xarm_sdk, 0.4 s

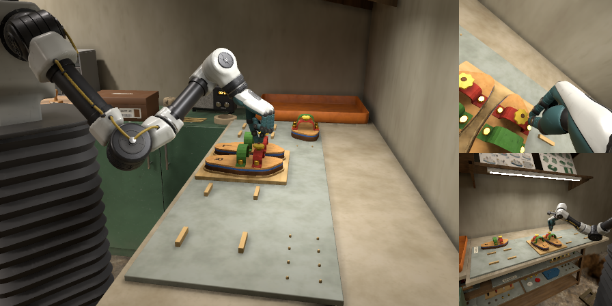R 470 -465 125, -1 0 -100, 63 -77 0, 0, tips 14 41 125, 17 52 126, 7 44 72, -10 41 64, -22 40 58. Base. Camera -225 -1182 429, 60 73 -33, 77 -64 -1
arm.set_servo_cartesian([470.5, -465.4, 125.1, -179.8, 0.3, 39.3])
arm.set_gripper_position(0)
arm.move_thumb(13.8, 41.1, 124.9)
arm.move_index(17.0, 51.6, 125.7)
arm.move_middle(6.5, 43.8, 72.3)
arm.move_ring(-10.1, 40.7, 64.0)
arm.move_little(-21.5, 39.6, 58.1)
base.move(0.0, 0.0, 0.0)

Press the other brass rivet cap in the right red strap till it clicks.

arm.set_servo_cartesian([448.0, -482.0, 84.7, -179.8, 0.1, 39.4])
arm.set_gripper_position(2)
arm.move_thumb(15.0, 48.0, 123.0)
arm.move_index(17.2, 45.7, 123.8)
arm.move_middle(6.5, 43.8, 69.3)
arm.move_ring(-10.1, 40.7, 62.0)
arm.move_little(-21.4, 39.6, 56.3)
